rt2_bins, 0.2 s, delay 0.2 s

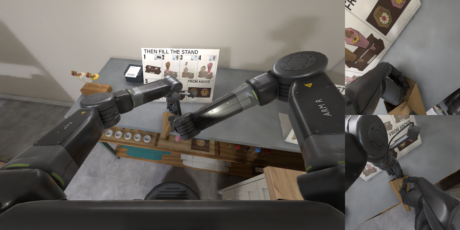R 396 28 98, 24 71 -66, 59 -65 -48, 0, tips 32 78 95, 28 111 121, 5 40 64, -10 37 59, -22 38 54. L 490 -8 10, -52 15 -84, -81 24 54, 0, tips 14 -34 121, 23 -43 122, 5 -43 121, -10 -43 55, -22 -42 50. Base. Head 0 54. Camera 64 0 620, 59 0 -81, 0 -100 0

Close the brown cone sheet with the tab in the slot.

0 130 128 127 128 128 128 255 128 128 128 128 128 128 128 128 128 128 128 128 128 128 128 128 128 128 128 128 128 254 130 108 122 124 138 125 128 137 123 128 129 129 128 128 129 128 128 128 128 128
